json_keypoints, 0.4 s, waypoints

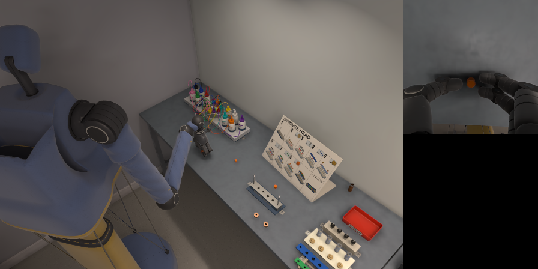R 602 -413 11, 0 -1 -100, -63 -77 0, 31, tips 0 -27 159, 15 26 160, -15 26 160. Base. Camera -585 -845 1402, 67 24 -70, 23 -97 -10
{"arm": {"points": [601.8, -412.0, 131.3, 618.1, -393.1, 11.2, 586.1, -432.2, 11.4], "thumb": [0.0, -27.4, 158.6], "index": [15.2, 25.6, 160.2], "middle": [-15.2, 25.7, 160.1]}, "base": [0.0, 0.0, 0.000]}

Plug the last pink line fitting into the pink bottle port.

{"arm": {"points": [601.3, -412.4, 127.3, 615.9, -395.9, 7.4, 588.3, -429.5, 7.3], "thumb": [0.0, -21.4, 158.6], "index": [15.2, 21.6, 160.2], "middle": [-15.2, 21.7, 160.1]}, "base": [-0.3, -0.4, 0.000]}
